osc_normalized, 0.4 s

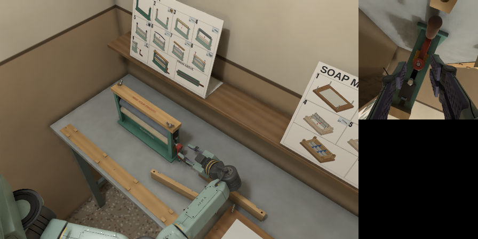R 817 26 907, -9 92 -39, -89 -25 -38, 40. Base. Camera 423 -563 1911, 34 57 -75, 84 -54 -2

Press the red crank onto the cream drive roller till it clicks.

[-0.244, -0.198, 0.292, -0.042, 0.073, -0.105, 0.34, 0.000, 0.000, 0.000]
